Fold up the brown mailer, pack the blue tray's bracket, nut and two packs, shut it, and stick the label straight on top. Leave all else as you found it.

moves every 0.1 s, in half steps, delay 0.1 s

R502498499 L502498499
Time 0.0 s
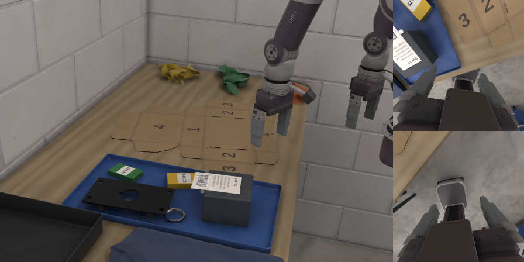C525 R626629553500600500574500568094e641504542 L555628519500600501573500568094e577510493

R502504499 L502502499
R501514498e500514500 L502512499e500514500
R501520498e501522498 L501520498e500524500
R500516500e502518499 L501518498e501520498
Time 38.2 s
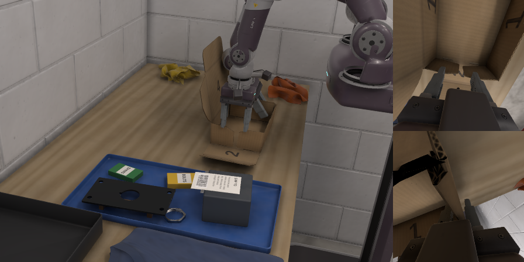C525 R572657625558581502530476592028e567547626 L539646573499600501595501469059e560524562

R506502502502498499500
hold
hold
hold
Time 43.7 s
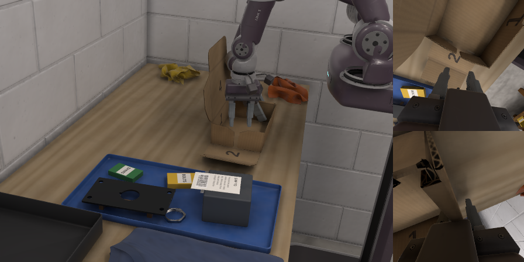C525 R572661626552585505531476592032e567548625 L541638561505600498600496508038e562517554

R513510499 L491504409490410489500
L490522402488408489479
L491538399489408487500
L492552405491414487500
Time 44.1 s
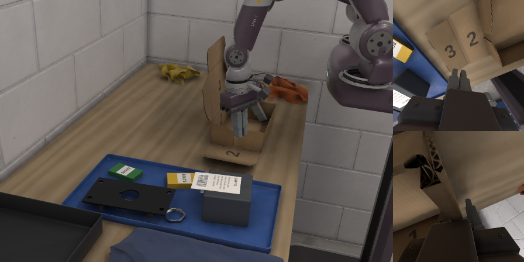C525 R572660626553584504531476592032e567548625 L539639542514599498575491566000e558519541

L497580439494432490500
L503600480497454495500
L506574502499476498500
L503530503
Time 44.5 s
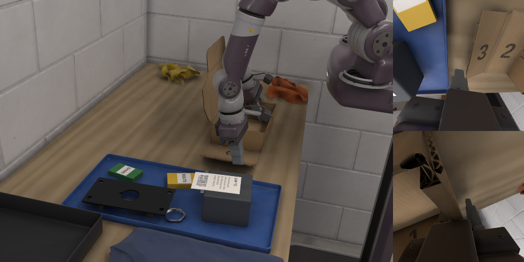C525 R572660626554584504531476592032e567548626 L538655529521598504534489593000e550533529

hold
hold
hold
hold
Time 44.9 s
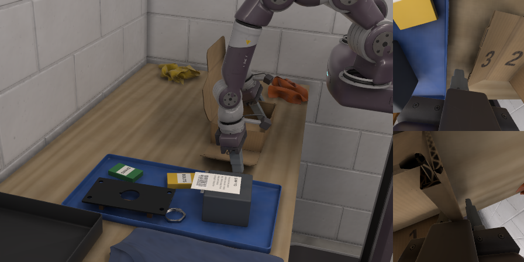C525 R572660626554584504531476592032e567548626 L539658529521598505531489594000e548537529

L497502503
hold
L497500503
hold
hold
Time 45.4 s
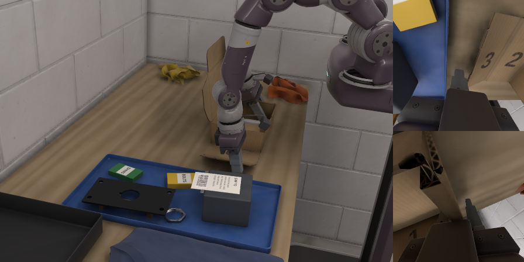C525 R572660626554584504531476592032e567548626 L538659529521598504531489594000e548537529

L509498513512498495500
L516494525527496491500
L516482533536496489500
L512470540536498487500
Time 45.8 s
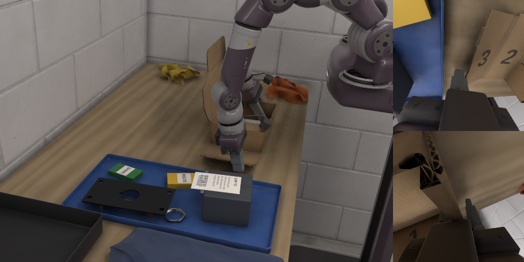C525 R572660626554584504531476592032e567548626 L540658531524596513529480593000e548538527

L517468554536500487500
L517470560536500489500
L516480556525500492500
L513492545513500497500
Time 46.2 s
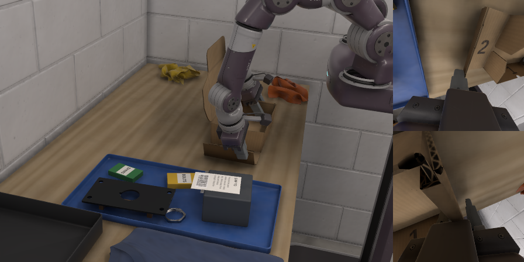C525 R572660626554584504531476592032e567548626 L543652541532587537526454585000e549538524

L509512529
L505528514502498499500
L503536505
L501532502
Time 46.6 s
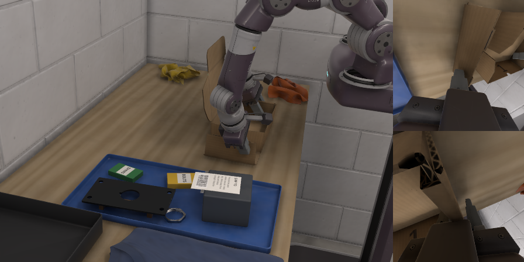C525 R572660626554584504531476592032e567548626 L544653547533584542525449582000e548540526

L503504511498500501500
L507472520493500502500
L508450531484502504500
L511446536473502508514
